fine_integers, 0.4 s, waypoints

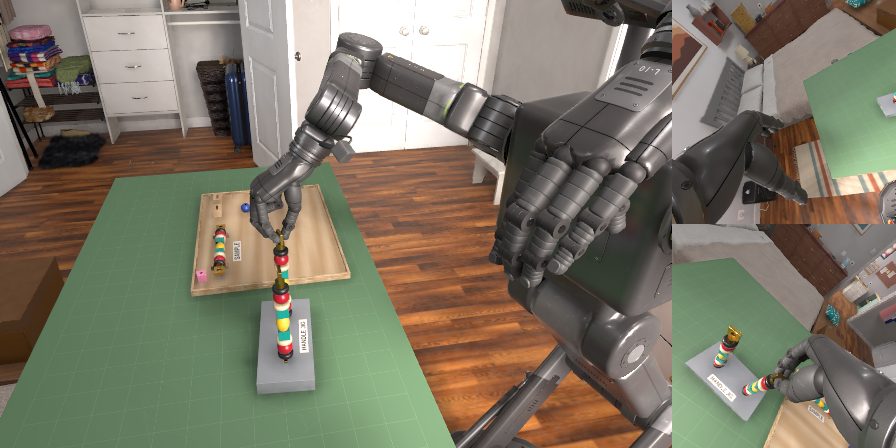R 455 -239 212, 0 1 -100, 99 -11 0, 0, tips 15 39 124, 24 53 125, 7 55 125, -9 40 58, -21 41 52. L 362 218 439, 0 0 -100, -100 0 0, 96, tips 15 12 123, 21 -106 124, 4 -106 125, -13 -107 122, -28 -104 102. Base. Camera 665 437 643, -37 -78 -51, -91 43 0
45549,-23858,21248,-23353,-20919,-17,21,1539,3874,12408,2353,5333,12462,717,5457,12544,-940,4039,5773,-2134,4065,5212,36219,21757,43899,22215,-22195,-66,9600,1506,1200,12308,2108,-10565,12424,399,-10619,12530,-1253,-10689,12154,-2812,-10437,10222,0,0,0

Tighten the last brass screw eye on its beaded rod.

45628,-23836,21320,-29451,-10951,0,0,1762,6097,11427,2146,4404,12040,552,4274,11954,-1040,4139,5674,-2107,4078,5180,36316,21859,43850,22221,-22191,-52,9600,1506,1199,12308,2108,-10565,12424,399,-10619,12530,-1253,-10689,12154,-2812,-10437,10222,3,0,1
